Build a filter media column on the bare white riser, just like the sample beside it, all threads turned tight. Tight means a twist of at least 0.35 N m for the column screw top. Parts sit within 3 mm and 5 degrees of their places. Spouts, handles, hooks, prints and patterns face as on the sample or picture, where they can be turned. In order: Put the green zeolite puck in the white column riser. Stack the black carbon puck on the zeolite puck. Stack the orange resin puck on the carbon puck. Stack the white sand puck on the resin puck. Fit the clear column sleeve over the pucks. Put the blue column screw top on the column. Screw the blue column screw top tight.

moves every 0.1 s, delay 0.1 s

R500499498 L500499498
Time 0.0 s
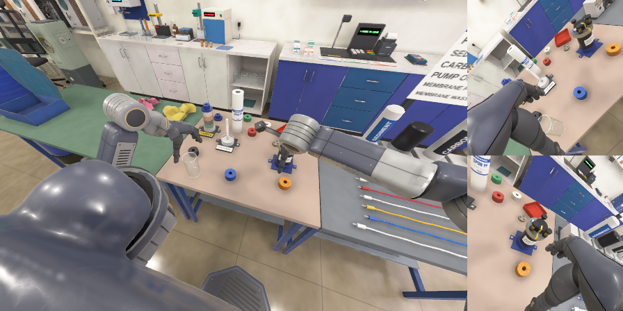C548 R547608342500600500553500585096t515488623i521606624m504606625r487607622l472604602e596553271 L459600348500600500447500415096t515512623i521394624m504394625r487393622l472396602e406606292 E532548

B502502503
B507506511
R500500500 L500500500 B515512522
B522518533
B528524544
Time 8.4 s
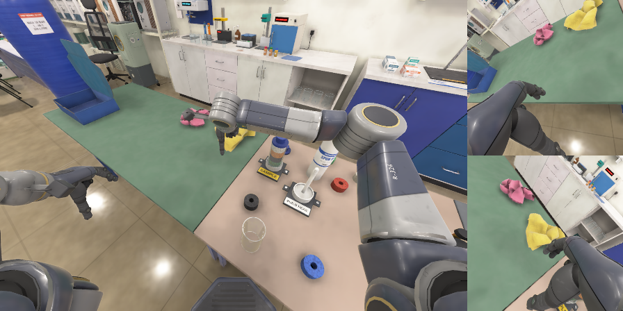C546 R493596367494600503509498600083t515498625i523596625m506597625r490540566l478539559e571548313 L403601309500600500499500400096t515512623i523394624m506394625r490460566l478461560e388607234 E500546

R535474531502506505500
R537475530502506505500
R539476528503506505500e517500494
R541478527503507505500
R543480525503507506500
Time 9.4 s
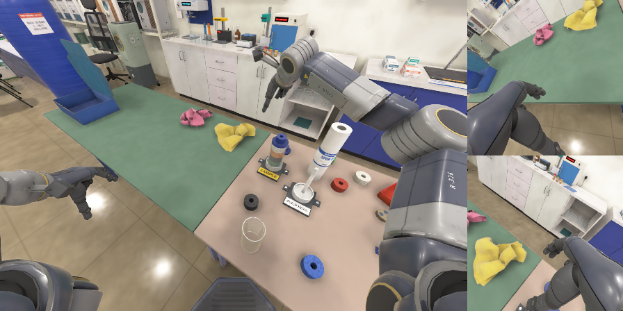C546 R538572397475596515534494594084t515497624i523596625m506597625r490540566l478539559e591547304 L403601309500600500499500400096t515512623i523394624m506394625r490460566l478461560e388607234 E500546

R552493512503508506500
R553496509503508506500e517511490
R553501506503507506500
R553505504503507506500
R553508501503508506500
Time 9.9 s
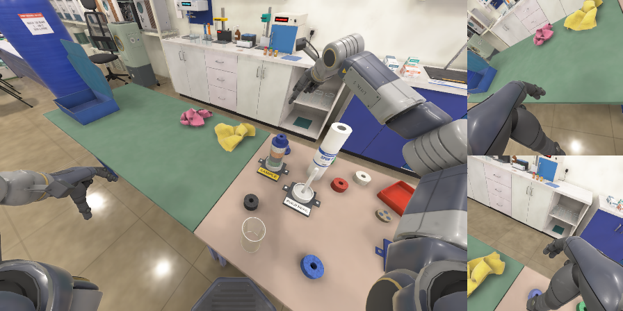C546 R564570403467592523546494588084t515497624i523596625m506597625r490540566l478539559e599551299 L403601309500600500499500400096t515512623i523394624m506394625r490460566l478461560e388607234 E500546

R552512498502507506500
R551516495502507506500
R549520493503507506500
R546525491503506505500
R544528490502505504500
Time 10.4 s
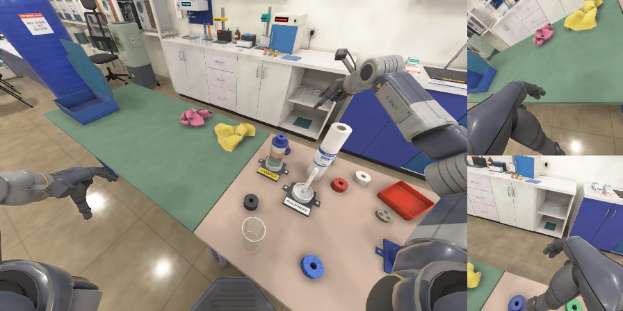C546 R595580402460585534560496580084t515497624i523596625m506597625r490540566l478539559e611561287 L403601309500600500499500400096t515512623i523394624m506394625r490460566l478461560e387607234 E500546

R540532489502505504500
R537536489502505504500
R533539488501504503500
R530542488501504503500
R526545489501504503500
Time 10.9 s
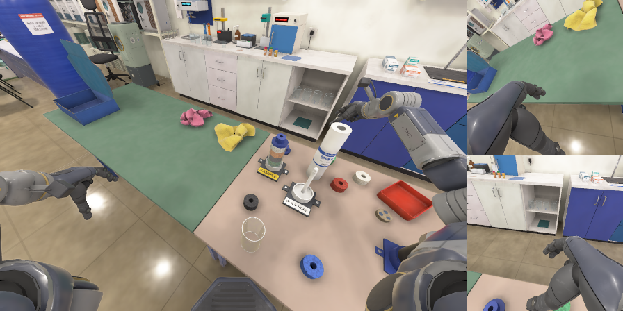C546 R615599397457581540567498575084t515497624i523596625m506597625r490540566l478539559e615575278 L403601309500600500499500400096t515512623i523394624m506394625r490460566l478461560e387607234 E500546

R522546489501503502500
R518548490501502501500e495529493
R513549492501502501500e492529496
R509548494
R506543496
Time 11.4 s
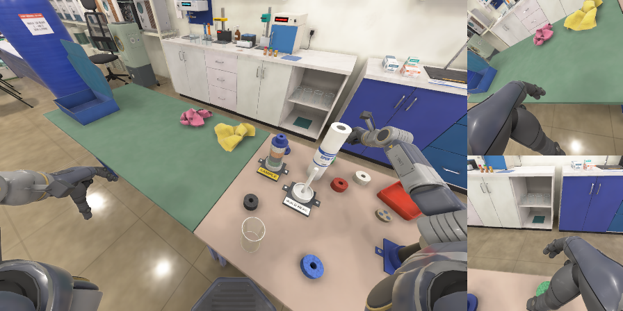C546 R625624393457579543570500571084t515497624i523596625m506597625r490540566l478539559e613587274 L403601309500600500499500400096t515512623i523394624m506394625r490460566l478461560e387607234 E500546

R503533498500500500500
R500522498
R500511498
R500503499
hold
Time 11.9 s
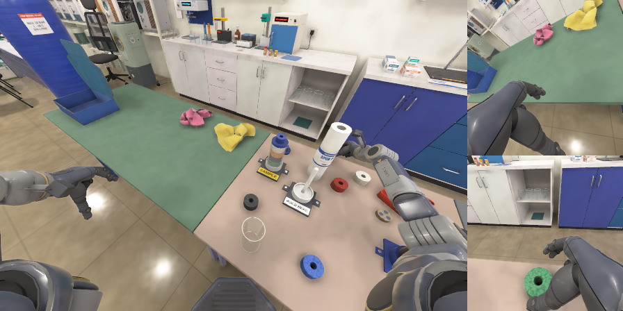C546 R627640392456579543570500571084t515497624i523596625m506597625r490540566l478539559e609594275 L403601309500600500499500400096t515512623i523394624m506394625r490460566l478461560e387607234 E500546

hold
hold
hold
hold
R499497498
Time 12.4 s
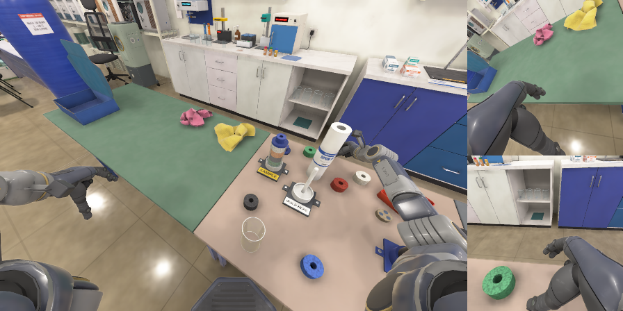C546 R627640392456579543570500571084t515497624i523596625m506597625r490540566l478539559e609594275 L403601309500600500499500400096t515512623i523394624m506394625r490460566l478461560e387607234 E500546

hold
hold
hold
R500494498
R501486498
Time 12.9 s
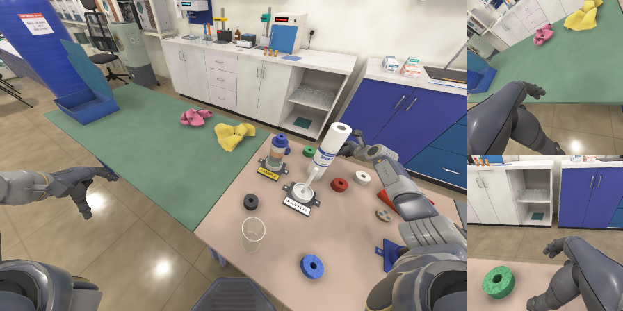C546 R627640392456579543570500571084t515497624i523596625m506597625r490540566l478539559e610594275 L403601309500600500499500400096t515512623i523394624m506394625r490460566l478461560e387607234 E500546

R502474497
R502463495
R502455491500499500500
R502452488
R502452484500498500500
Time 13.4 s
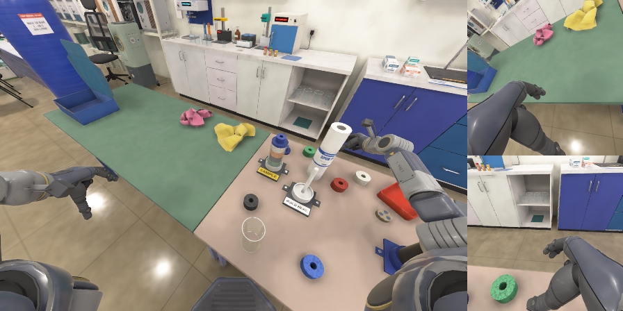C546 R628624389456579543570500571084t515497624i523596625m506597625r490540566l478539559e615588271 L403601309500600500499500400096t515512623i523394624m506394625r490460566l478461560e387607234 E500546

R501453480500497500500
R500456475499496500500
R498459470499495499500
R495464465500494499500e509493475
R491470461499493499500e507497473
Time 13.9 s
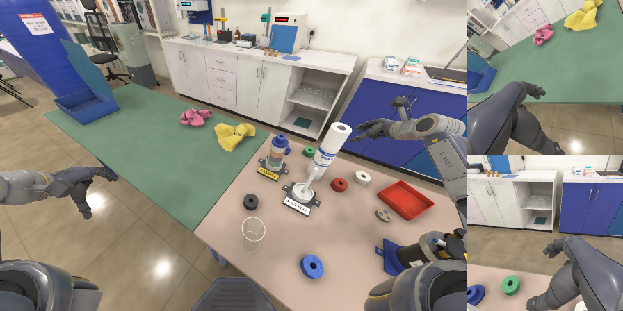C546 R628599378455580540566500575084t515497624i523596625m506597625r490540566l478539559e622578261 L403601309500600500499500400096t515512623i523394624m506394625r490460566l478461560e387607234 E500546

R486476458499492499500
R482482457499491499500
R477488458499491499500
R473493459499491499500
R469497461499491499500
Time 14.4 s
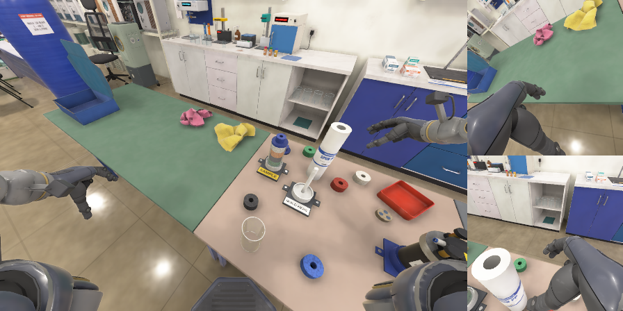C546 R618587353452582531553499585084t515497624i523596625m506597625r490540566l478539559e624578241 L403601309500600500499500400096t515512623i523394624m506394625r490460566l478461560e387607234 E500546

R466500464499491499500
R466502470499492500500
R468503476499493500500
R476503484499495500500
R485502491
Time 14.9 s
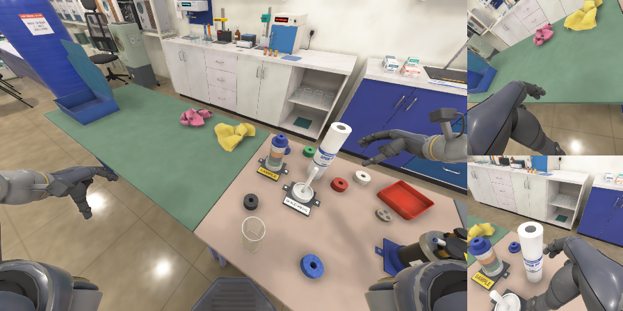C546 R601588336450583523541499591084t515497624i523596625m506597625r490540566l478539559e622582230 L403601309500600500499500400096t515512623i523394624m506394625r490460566l478461560e387607235 E500546

R492501496500499500500
R498500498
hold
hold
hold
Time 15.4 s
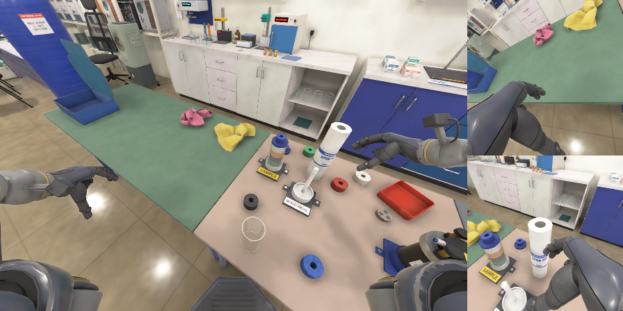C546 R598588335450584522539500592084t515497624i523596625m506597625r490540566l478539559e622582229 L403601309500600500499500400096t515512623i523394624m506394625r490460566l478461560e387607234 E500546

hold
B500499498
B500498491
B500496481
B499493471
B499491462
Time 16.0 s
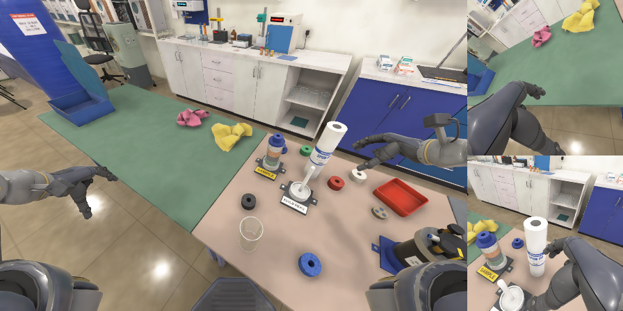C546 R598588335450584522539500592084t515497624i523596625m506597625r490540566l478539559e623582228 L403601309500600500499500400096t515512623i523394624m506394625r490460566l478461560e388607236 E500546

B499489454
B500487446
B499486439
B499485434
B499484429
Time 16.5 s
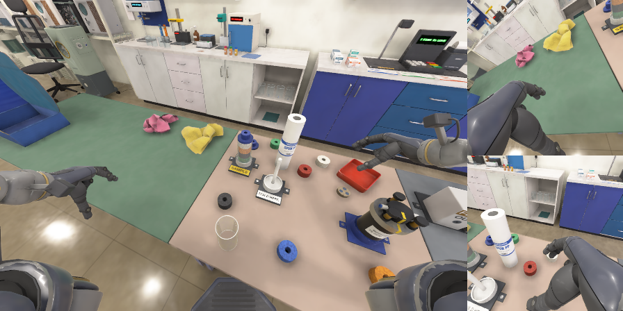C546 R598588335450584522539500592084t515497624i523596625m506597625r490540566l478539559e623582226 L403601309500600499499499400096t515512623i523394624m506394625r490460566l478461560e388607237 E500546

B499483425
B498482423
B498481422
B498482422
B498482423
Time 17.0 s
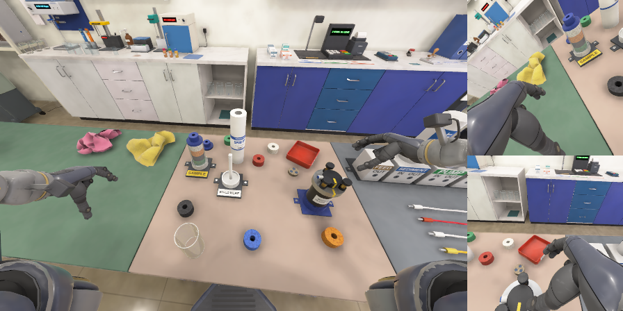C546 R598588335450584522539500592084t515497624i523596625m506597625r490540566l478539559e622582229 L403601309500600499499499400096t515512623i523394624m506394625r490460566l478461560e387607234 E500546

B499483426
B499484430
B499485434
B499486440
B499488447
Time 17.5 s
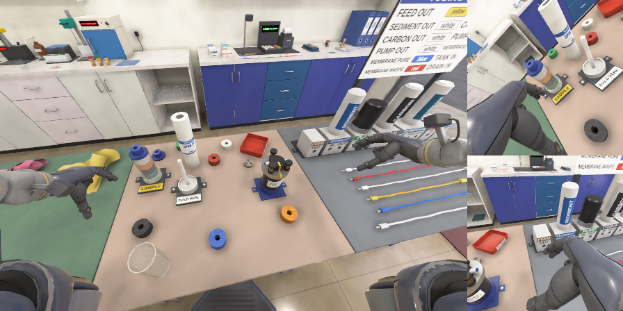C546 R598588335449583522539500592084t515497624i523596625m506597625r490540566l478539559e623582227 L403601309500600499499499400096t515512623i523394624m506394625r490460566l478461560e388607237 E500546

B499490456
B499491464
B500493473
B500496482
hold
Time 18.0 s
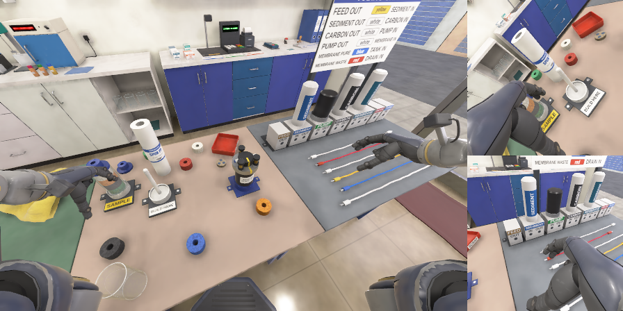C546 R598588335449583522539500592084t515497624i523596625m506597625r490540566l478539559e622582229 L403600309500600500499500400096t515512623i523394624m506394625r490460566l478461560e387607235 E500546

hold
hold
hold
hold
hold
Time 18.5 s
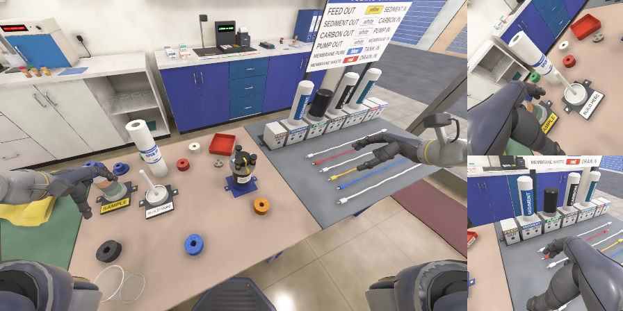C546 R598588335450584522539500592084t515497624i523596625m506597625r490540566l478539559e622582229 L403601309500600500499500400096t515512623i523394624m506394625r490460566l478461560e387607234 E500546

L498495501500499500500t500494501i500508501m500507500
L494489505500498499500t500490501m500510500
L488483513501495497500t500492501i501507500m500505500
L481479522502492496500t500498500i501501500
L477479531502490495500t500493501i500504501m500504500r500500499l501499499
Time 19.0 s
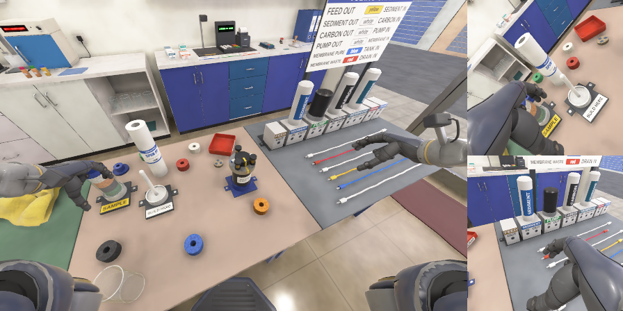C546 R598588335450584522539500592084t515497624i523596625m506597625r490540566l478539559e622582230 L399595314503600500505500400085t515503624i524404625m506402625r490460566l478461560e382601240 E500546

L475481537502488494500t500499500i500501500m500503500r499500500
L475486541503486493500t500495501i500503500r500500499l500500499e491481524
L477491543503485493500t500502500i500499500r500500501
L479496544503485493500
L481500545503486493500
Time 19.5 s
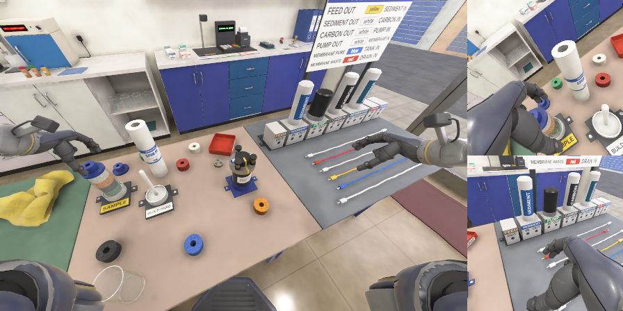C546 R598588335450584522539500592084t515497624i523596625m506597625r490540566l478539559e622582229 L387587337515599506530501405081t515500625i524405626m506404625r490460566l478461559e378591255 E500546

L484505545503486494500l501500501
L486509546503485494500e505495525
L488515546503485493500e507497524
L491519544503486494500r500500499e509500525
L494524542503486494500e511504524
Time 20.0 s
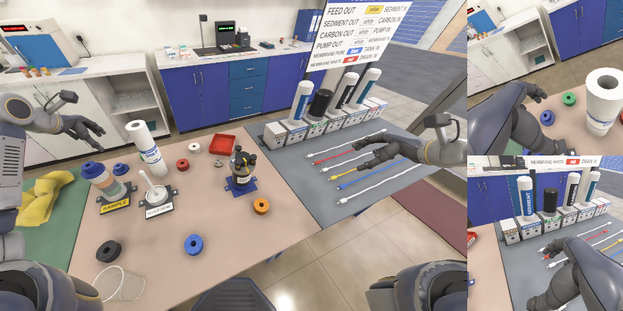C546 R598588335450584522539500592084t515497624i523596625m506597625r490540566l478539559e622582229 L379592363526595516554499416082t515502625i524404626m506404625r490460567l479461560e382589269 E500546

L496527541503487494500
L497531539503488495500
L499535536502489496500
L501538533502490496500
L502541529502491496500
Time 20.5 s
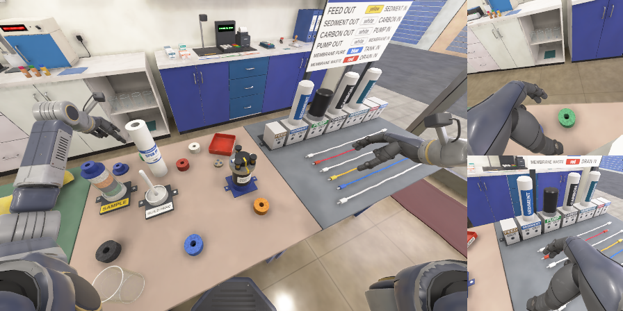C546 R598588334450584522539500592084t515497624i523596625m506597625r490540566l478539559e622582229 L378608385531591526572495430082t515502625i524404626m506404625r490460566l479461560e390591282 E500546

L503544524502492497500e515508514
L504546520502494497500e515508512
L503544514501496498500e514509509
L502541508501497499500
L501529504501498500500
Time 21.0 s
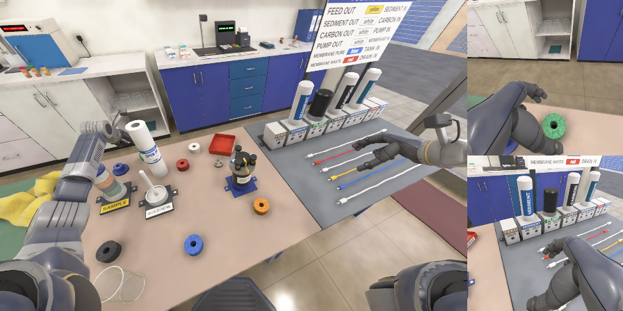C546 R598588334450584522539500592084t515497624i523596625m506597625r490540566l478539559e622582229 L380632398533589531579492439082t515502625i524404626m506404625r490460566l479461560e397596288 E500546

L500517500
L500508499
hold
hold
hold
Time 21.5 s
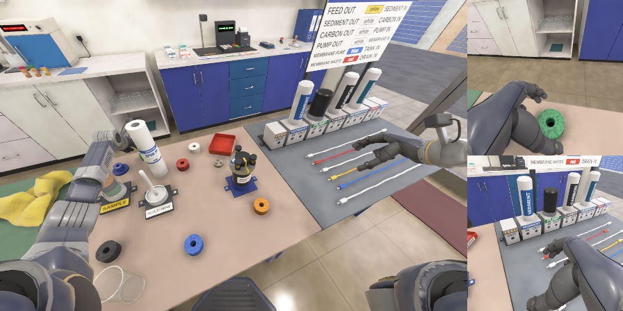C546 R598588334450584522539500592084t515497624i523596625m506597625r490540566l478539559e622582229 L380639399533589532579492440082t515502625i524404626m506404625r490460566l479461560e399597288 E500546

hold
hold
L500498498
L500498497
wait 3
L500506500t500497500i500503500m500505500
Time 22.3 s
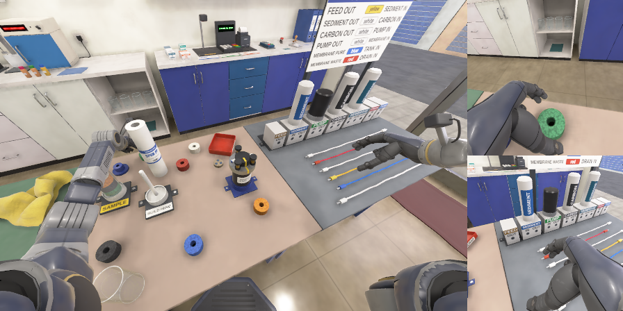C546 R598588334450584522539500592084t515497624i523596625m506597625r490540566l478539559e622582229 L380639398533589532579492440082t515502625i524404626m506404625r490460566l479461560e399598288 E500546

L500513500
L501517500i500503500
L500517500t500499500i499500500
L500513499t500488500i500506500m500507499r500500498l500500498
L500507499t500499500i500500499m500502500r500499500l500500499
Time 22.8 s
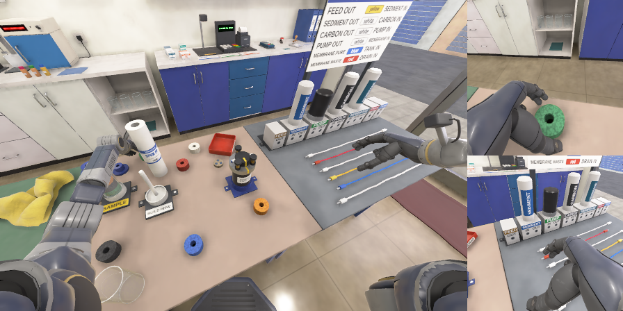C546 R598588334450584522539500592084t515497624i523596625m506597625r490540566l478539559e622582229 L380647399533589532579492440074t515498625i523408626m506409625r490460566l479461560e401599288 E500546

L500503499t500489500i500506500m500505500r500500499l500500498
Lt500505500i500498500m501496501r500500501l500500501
Lt500505499i500499500
Lm500496500
Lt500499500i500503500m500505500
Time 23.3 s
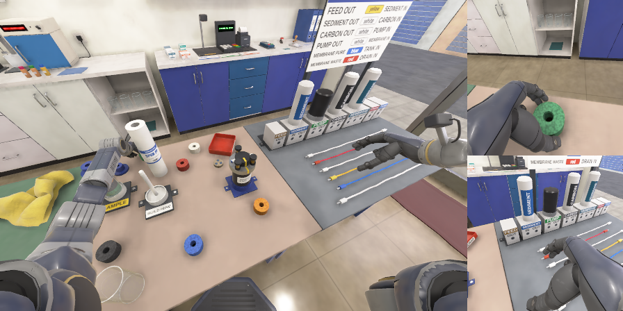C546 R598588334450584522539500592084t515497624i523596625m506597625r490540566l478539559e622582229 L380648399533589532579492440071t515496625i524410625m507410626r490460566l479461559e401600289 E500546

L500500499t500489500i500512500m500512500
L500501499t500488500i500512500m500512500
L500501499t500490500i500511500m500512500
Lt500498500i500501500m500502499
L500494498t501488499i499503499m500505498r500500498l500500498
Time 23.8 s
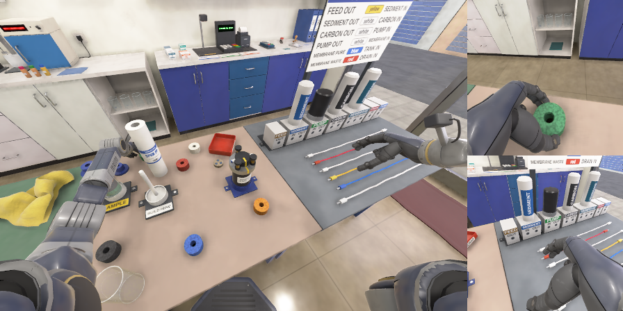C546 R598588334450584522539500592084t515497624i523596625m506597625r490540566l478539559e622582229 L380648399533589532579493440055t515491625i524421626m507420626r490460566l479461560e401600289 E500546

L500486498t501478497i499507499m500508497r500500497l501500497
L498471498t501476497i499510499m499511498r500500497
L498458495500501499500t501476496i499513499m499514497r500500497l501499497e488488497
L497450491500503500500r500500497e485486495
L495449487500505500500i499513498r500500497l500500498e485486494
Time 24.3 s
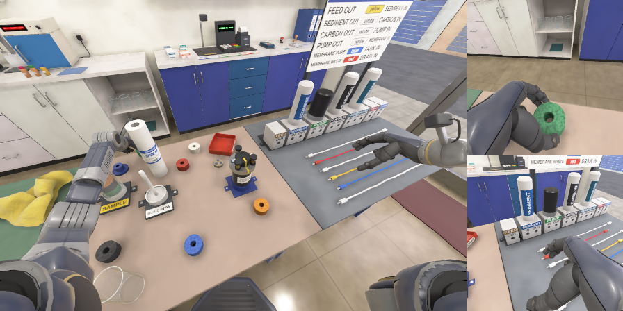C546 R598588334450584522539500592084t515497624i523596625m506597625r490540566l478539559e622582229 L379634397534589532579492439053t515488625i523420626m506420625r490460562l479460556e396596286 E500546

L493449482500506500500t501476496r500500497l500500498e485486492
L493451478500508500500e484486490
L493453475500510499500i499512498r500499497l500499498
L493454471500511499500
L495457467500513500500
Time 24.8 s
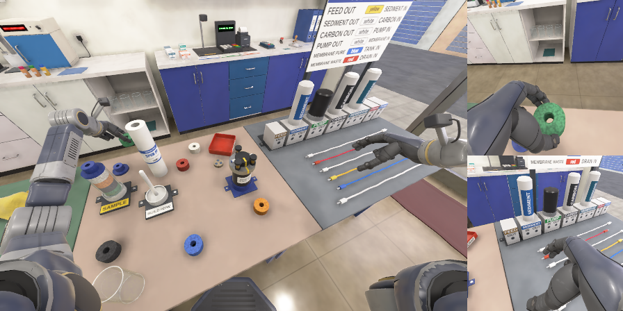C546 R598588334450584522539500592084t515497624i523596625m506597625r490540566l478539559e622582229 L376608386538589527569492428053t515489624i523421625m506421625r490459558l479460552e388589280 E500546

L497461464500516500500r499499499l500499499
L501465463500518500500
L504470463500518500500e489491485
L508476464500519499500r500498499e490492486
L511482466500519499500
